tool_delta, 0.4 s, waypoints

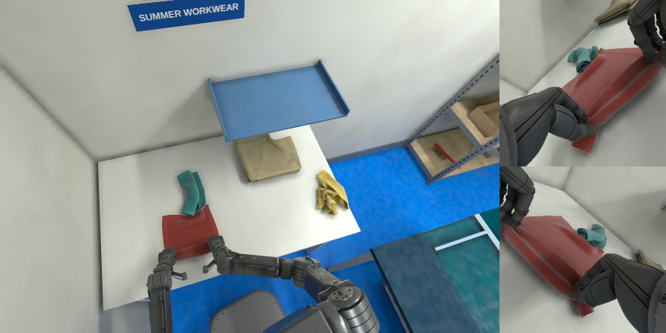R -100 1188 220, -12 99 1, -38 -5 92, 1, tips 13 29 105, 17 42 105, 4 43 105, -10 39 103, -23 40 92. L -258 1186 173, 4 100 6, 17 5 -98, 3, tips 12 -28 105, 15 -44 106, 4 -42 105, -11 -39 102, -24 -40 92. Base. Camera 1214, 5 88 47, 100 -6 0

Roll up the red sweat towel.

R500525478528504506499t501519493i499491497m500495498r499500499l500500500 L498475478473502498497t502479493i501511496m500504498r500500500l500499500 B500500500
